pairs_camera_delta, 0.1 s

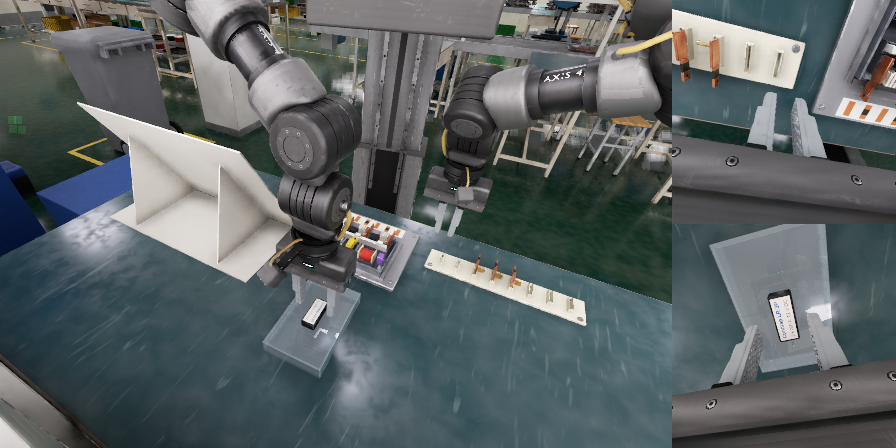R -33 127 539, -4 78 62, -90 -29 31, 46. L 227 7 679, -3 78 62, -88 -31 35, 17. Base. Camera 502, 3 -78 -62

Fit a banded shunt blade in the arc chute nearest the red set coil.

R: position x=+1 y=+0 z=+0 | L: position x=+51 y=+18 z=-13 rotation rx=+0.3 ry=+0.2 rz=-0.2 grip=+3 | base forward=+0 left=+0 turn_left=+0.0
